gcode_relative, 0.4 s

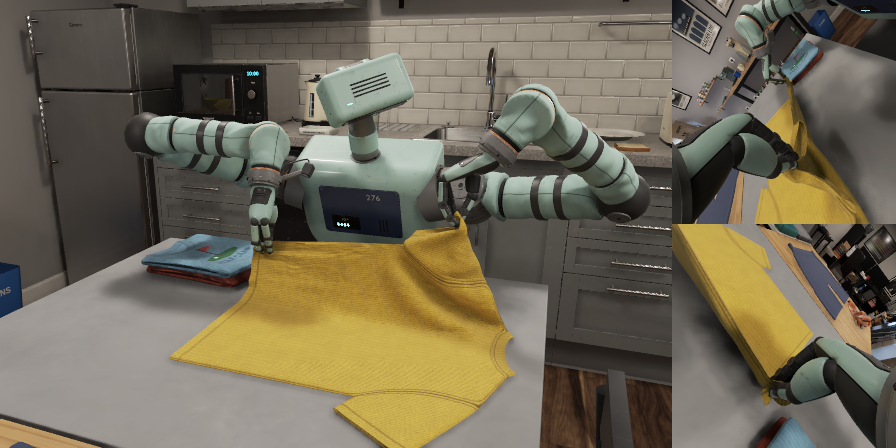R 453 -92 892, -14 -1 -99, 98 14 -13, 0, tips 11 30 105, 18 40 105, 3 40 106. L 451 257 982, 14 0 -99, -21 98 -3, 0, tips 13 -35 104, 18 -40 105, 3 -41 106. Base. Camera 1370 388 1242, -90 -34 -28, -35 94 0

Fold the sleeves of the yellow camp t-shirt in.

T1 G91 G1 X-7.5 Y1.1 Z-8.4 A0.4 B0.9 C-0.5 S0.0
T2 G91 G1 X-9.1 Y-3.9 Z-15.4
